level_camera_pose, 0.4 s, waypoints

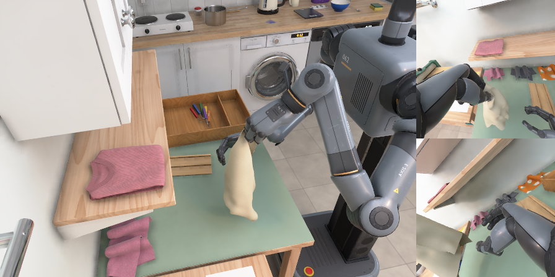R 48 728 753, -21 23 -95, -98 1 22, 39, tips 17 19 124, 26 74 125, 6 75 124, -15 75 121. L 96 507 617, -24 91 35, 81 -1 59, 0, tips 17 -42 124, 24 -53 126, 6 -46 123, -14 -43 56. Base. Camera 1699, -3 64 77, 100 5 0
R512682438479523405402501522039t500500500i500500500m500500500r500500500 L524627404476591535581499559000t500500500i500500500m500500500r500500500 B500500500

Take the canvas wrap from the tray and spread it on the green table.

R509684432477517404403500523026t501510499i500493499m500496500r500498500 Lt503478490i499515494m500507496r500501501
